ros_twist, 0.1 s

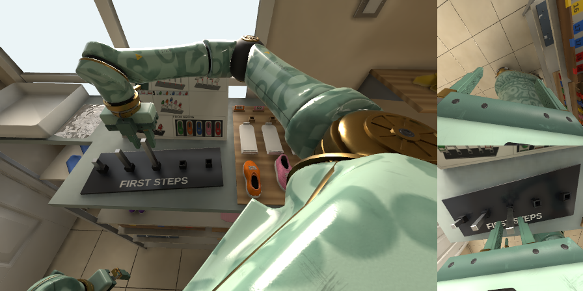R 505 -158 953, 0 -1 -100, -72 -69 0, 32. L 377 166 660, 0 0 -100, 0 -100 0, 110. Base. Head -50 49. Camera 146 -59 1299, 42 -50 -76, -76 -65 0

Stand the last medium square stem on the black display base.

right_twist: {linear: {x: -0.039, y: -0.042, z: 0.145}, angular: {x: 0.00, y: 0.00, z: 0.00}}
right_gripper: {position: 0.038}
left_twist: {linear: {x: 0.000, y: 0.000, z: 0.000}, angular: {x: 0.00, y: 0.00, z: 0.00}}
left_gripper: {position: 0.110}
cmd_vel: {linear: {x: 0.000, y: 0.000}, angular: {z: 0.00}}
head: {pan: 0.00, tilt: 0.00}
